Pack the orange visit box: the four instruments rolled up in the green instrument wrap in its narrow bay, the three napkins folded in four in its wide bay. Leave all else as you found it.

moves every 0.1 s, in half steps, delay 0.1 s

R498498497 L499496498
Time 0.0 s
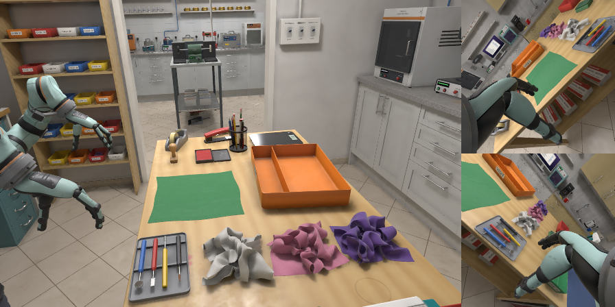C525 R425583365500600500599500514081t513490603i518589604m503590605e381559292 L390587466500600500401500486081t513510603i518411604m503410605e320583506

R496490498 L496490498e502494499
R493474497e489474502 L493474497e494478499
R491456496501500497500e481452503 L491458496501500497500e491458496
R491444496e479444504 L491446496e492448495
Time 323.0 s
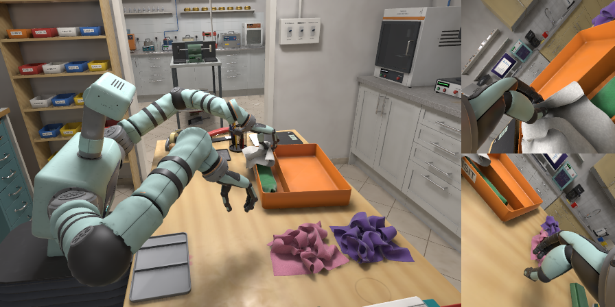C525 R502608412500600500599500514030t513518605i518560606m504560606e447581343 L534611508527596501404527496001t513468603i518455605m503453604e443574557

L528500503500500496500
L528502503500500496500
L527504502501500494500
L527506502500500493500
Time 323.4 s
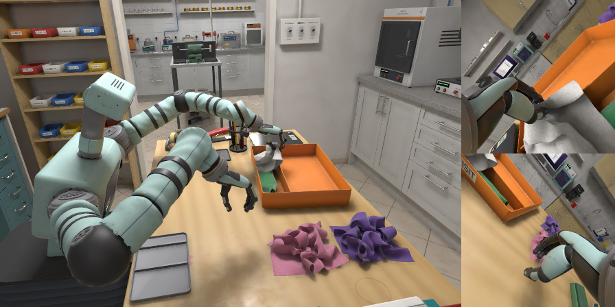C525 R502608412500600500599500514030t513518605i518560606m504560606e447581343 L541612509529596501404529496001t513468603i518455605m503453604e447576555

L527508502
L525512503500500496500
L525512503500500493500
L527514502e516516480
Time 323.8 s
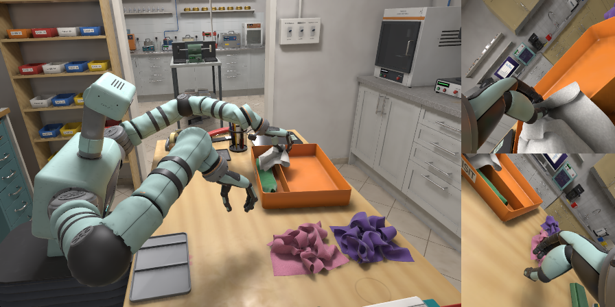C525 R502608412500600500599500514030t513518605i518560606m504560606e447581343 L548615509533594501406533496001t513468603i518455605m503453604e450579552

L527512502501500494500
L525510503501500494500
L525512503498500494500
L525512503498500494500
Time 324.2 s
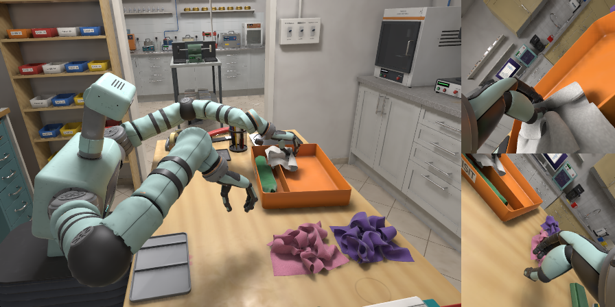C525 R502608412500600500599500514030t513518605i518560606m504560606e447581343 L554618509535593502407536497001t513468603i518455605m503453604e453582548

L527510504501500494500
L527510504501498494500
L527510502500500493500
L527508502500500493500
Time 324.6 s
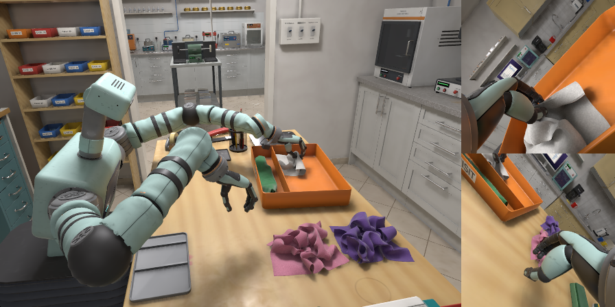C525 R502608412500600500599500514030t513518605i518560606m504560606e447581343 L561622510539592502408539496001t513467603i518455605m503453604e456587544

L525506503
L525506503500500496500
L527504502
L527504502501500494500
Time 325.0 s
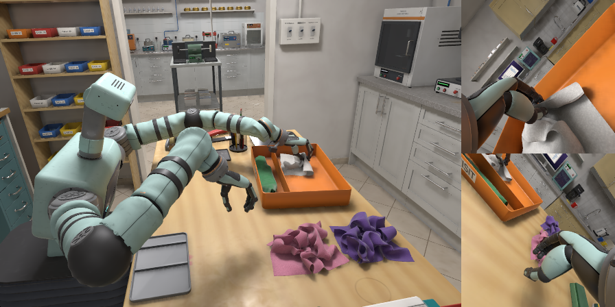C525 R502608412500600500599500514030t513518605i518560606m504560606e447581343 L568624510542591501409542496001t513467603i518455605m503453604e459591538

L523502502
L514500503
L503498501
hold
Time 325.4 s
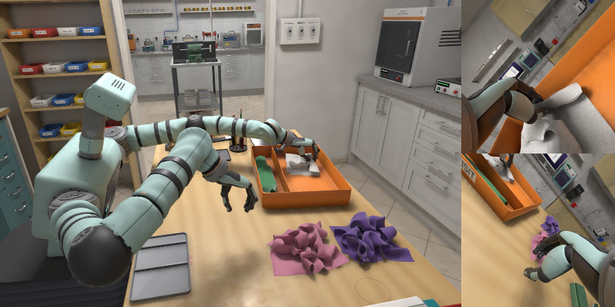C525 R502608412500600500599500514030t513518605i518560606m504560606e447581343 L574625510543590502410543497001t513467603i518455605m503453604e462595530

L494496502
hold
hold
L494498499
L494500499
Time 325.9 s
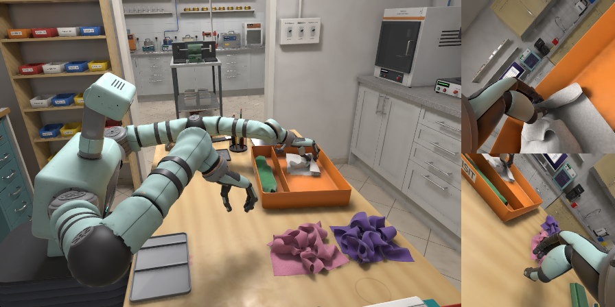C525 R502608412500600500599500514030t513518605i518560606m504560606e447581343 L574625510544590502410544497001t513467603i518455605m503453604e462595530

L494502499
L496504498
L496506498
L496504498
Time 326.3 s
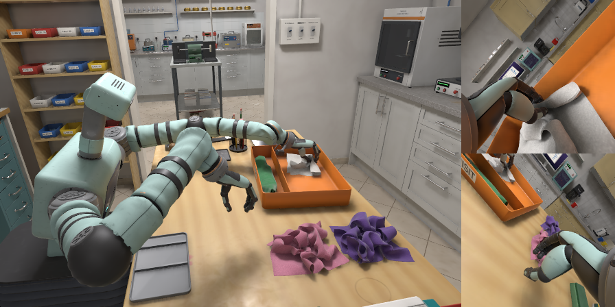C525 R502608412500600500599500514030t513518605i518560606m504560606e447581343 L574626509544590502410544497001t513467603i518455605m503453604e462596529

L496502498
L494502499
hold
hold
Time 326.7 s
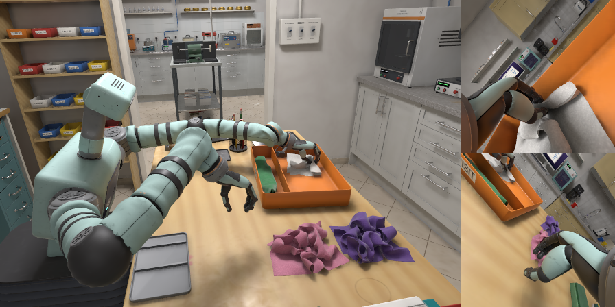C525 R502608412500600500599500514030t513518605i518560606m504560606e447581343 L575627509544590502410544497001t513467603i518455605m503453604e462597527

L493498500
hold
L494498502
hold
hold
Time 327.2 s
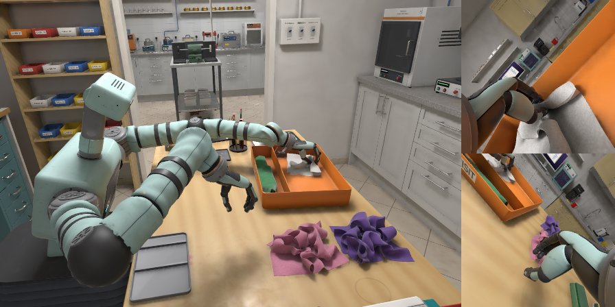C525 R502608412500600500599500514030t513518605i518560606m504560606e447581343 L575627509544590502410544497001t513467603i518455605m503453604e462597527

hold
hold
L491498501
L489498502
hold
